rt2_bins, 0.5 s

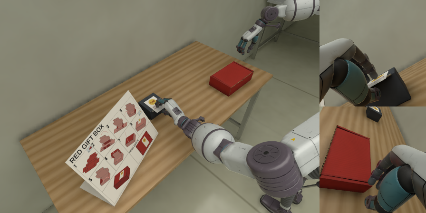R 712 -164 934, 0 0 -100, 37 93 0, 26, tips 21 35 153, 30 81 155, 5 81 154. L 750 552 860, 79 3 -62, -62 -2 -79, 22, tips 22 -38 153, 30 -79 154, 6 -81 154. Base. Camera 144 1055 1697, 54 -43 -72, -65 -76 -4

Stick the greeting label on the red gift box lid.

0 128 128 128 128 128 128 200 128 128 128 128 128 128 128 128 128 128 128 128 128 128 128 224 128 129 128 128 129 129 128 131 128 128 128 128
